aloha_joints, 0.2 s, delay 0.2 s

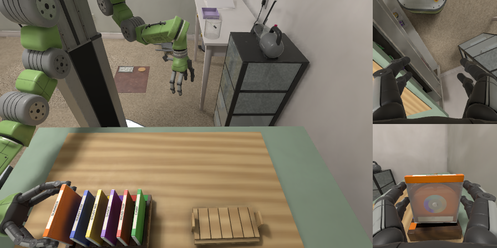R joints 73 14 40 28 135 -130 42, 440 -550 155, 87 50 0, 50 -86 -6, 112, tips 18 -64 148, 18 63 147, -18 63 147, -18 -64 147. L joints -14 -46 96 63 50 -137 -25, 423 118 102, 10 1 -99, 0 100 1, 100, tips 18 59 147, 18 -58 147, -18 -59 147, -18 59 147. Torso joints 657. Base. Camera 770 -545 662, -29 60 -75, 88 47 4
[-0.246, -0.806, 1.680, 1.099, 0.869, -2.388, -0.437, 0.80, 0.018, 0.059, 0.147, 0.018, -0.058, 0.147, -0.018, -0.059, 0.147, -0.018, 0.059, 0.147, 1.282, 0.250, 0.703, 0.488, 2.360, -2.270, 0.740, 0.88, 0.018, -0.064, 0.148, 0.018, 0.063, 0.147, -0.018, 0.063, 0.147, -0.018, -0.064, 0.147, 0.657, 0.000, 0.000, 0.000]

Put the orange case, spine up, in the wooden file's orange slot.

[-0.245, -0.806, 1.680, 1.100, 0.869, -2.388, -0.438, 0.80, 0.018, 0.059, 0.147, 0.018, -0.058, 0.147, -0.018, -0.059, 0.147, -0.018, 0.058, 0.147, 1.281, 0.289, 0.646, 0.459, 2.346, -2.264, 0.693, 0.77, 0.018, -0.053, 0.150, 0.018, 0.047, 0.150, -0.018, 0.046, 0.150, -0.018, -0.045, 0.150, 0.657, 0.000, 0.000, 0.000]
